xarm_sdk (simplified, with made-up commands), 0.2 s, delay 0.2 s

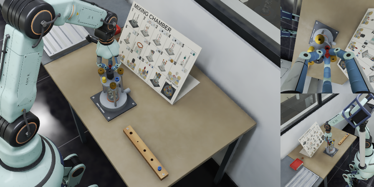R 392 128 212, 0 0 -100, 100 -9 0, 10, tips 0 -13 147, 12 7 146, -12 7 147. Base. Camera -9 -684 1235, 33 49 -81, 82 -57 -1
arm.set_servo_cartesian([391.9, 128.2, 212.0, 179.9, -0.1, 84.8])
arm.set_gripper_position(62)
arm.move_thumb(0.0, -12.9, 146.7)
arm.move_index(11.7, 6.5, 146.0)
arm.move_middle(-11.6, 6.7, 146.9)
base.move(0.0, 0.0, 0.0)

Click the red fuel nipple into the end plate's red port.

arm.set_servo_cartesian([392.2, 128.3, 195.2, 179.9, -0.1, 84.8])
arm.set_gripper_position(0)
arm.move_thumb(0.0, -6.6, 143.7)
arm.move_index(5.5, 3.2, 143.0)
arm.move_middle(-4.2, 0.8, 142.8)
base.move(0.1, 0.1, 0.0)
